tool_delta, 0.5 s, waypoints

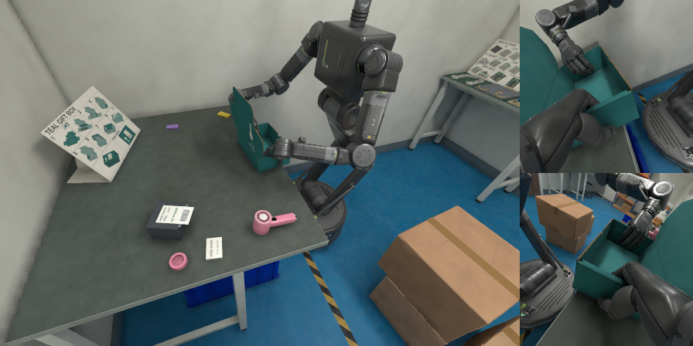R -9 741 1098, 23 97 5, 42 -5 -91, 5, tips 16 37 123, 21 56 125, 4 58 123, -12 60 120, -27 58 109. L 100 744 877, 17 97 16, 45 7 -89, 4, tips 15 -33 124, 22 -52 126, 4 -53 126, -13 -53 122, -28 -55 109. Base. Camera 1569, 1 68 73, 100 -2 0

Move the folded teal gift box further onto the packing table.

R498500519500501500495t501508498i500495498m500501500r500500501l500500500 L502502505499503499496t501486496i498511496m500504498r501503498l501500500 B500500500
